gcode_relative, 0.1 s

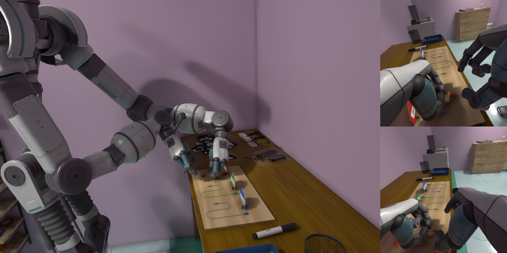R 548 52 57, 58 1 -81, -4 -100 -3, 35, tips 25 21 143, 23 99 148, 9 55 93. L 608 61 8, -37 -9 -92, -27 96 1, 0, tips 21 -50 132, 28 -65 137, 9 -56 79. Base. Camera 622 -949 535, -8 96 -28, 99 6 -8

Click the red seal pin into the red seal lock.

T1 G91 G1 X0.0 Y0.0 Z0.0 A0.0 B0.0 C0.0 S76.4
T1 M100 (thumb) -1.3 -5.6 -0.2
T1 M100 (index) 0.5 4.3 -0.6
